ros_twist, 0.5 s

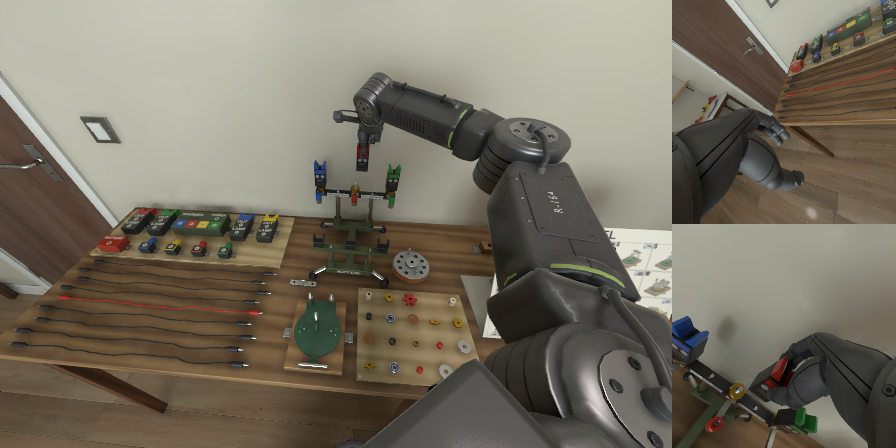R 649 -442 1136, 0 0 -100, 80 -60 0, 23, tips 13 21 105, 20 56 105, 6 56 105, -9 35 47, -18 35 43. L 442 408 1044, -1 0 -100, -99 -15 1, 44, tips 12 -11 105, 20 -67 105, 6 -68 105, -8 -34 55, -18 -33 50. Base. Head -30 43. Camera 121 -42 1475, 63 -37 -68, -51 -86 0

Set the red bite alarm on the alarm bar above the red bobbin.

right_twist: {linear: {x: 0.002, y: 0.001, z: -0.001}, angular: {x: 0.00, y: 0.01, z: 0.00}}
right_gripper: {position: 0.008}
right_thumb: {thumb_x: 0.003, thumb_y: 0.000, thumb_z: -0.001}
right_index: {index_x: 0.000, index_y: 0.000, index_z: 0.000}
right_middle: {middle_x: 0.000, middle_y: 0.000, middle_z: 0.000}
right_ring: {ring_x: 0.000, ring_y: 0.000, ring_z: 0.000}
right_little: {little_x: 0.000, little_y: 0.000, little_z: 0.000}
left_twist: {linear: {x: 0.002, y: 0.001, z: -0.001}, angular: {x: 0.00, y: 0.00, z: 0.00}}
left_gripper: {position: 0.044}
left_thumb: {thumb_x: 0.000, thumb_y: 0.000, thumb_z: 0.000}
left_index: {index_x: 0.000, index_y: 0.000, index_z: 0.000}
left_middle: {middle_x: 0.000, middle_y: 0.000, middle_z: 0.000}
left_ring: {ring_x: 0.000, ring_y: 0.000, ring_z: 0.000}
left_little: {little_x: 0.000, little_y: 0.000, little_z: 0.000}
cmd_vel: {linear: {x: 0.000, y: 0.000}, angular: {z: 0.000}}
head: {pan: 0.00, tilt: 0.00}
